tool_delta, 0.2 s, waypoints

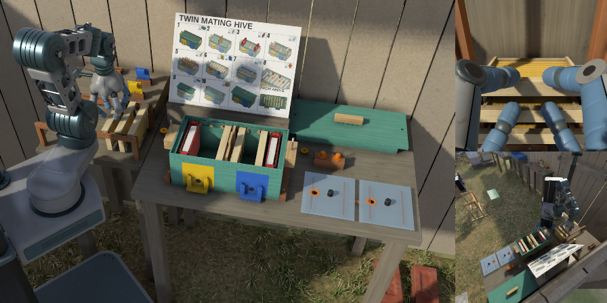R -362 1091 1286, 0 100 0, 83 0 56, 41, tips 0 -30 158, 30 0 158, 0 30 158, -30 0 158. Base. Camera 1223, 1 70 71, 100 -2 0

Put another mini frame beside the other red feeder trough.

R499499507500500500501t500500500i500500500m500501500r499500500 B500500500
